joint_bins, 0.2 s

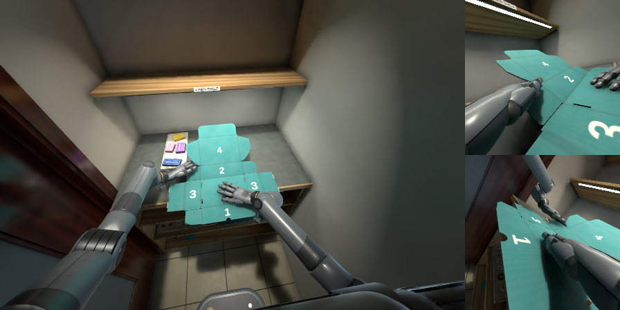R joints 0 19 -26 97 50 -40 -39, 511 -72 807, 18 26 -95, 62 72 32, 31, tips 58 103 74, 34 145 94, 6 157 95, -22 149 91. L joints 35 18 -8 45 90 -56 -60, 663 139 845, 2 -57 -82, -75 54 -39, 26, tips 57 -103 74, 33 -139 101, 6 -152 101, -22 -144 97. Torso joints 766. Base. Camera 129 -10 1524, 71 -9 -70, -13 -99 0

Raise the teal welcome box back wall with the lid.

128 128 128 128 128 128 128 42 128 128 128 128 128 129 128 127 129 128 127 129 128 128 128 128 128 128 128 74 128 128 128 129 127 127 128 128 128 128 128 128 128 128 128 128
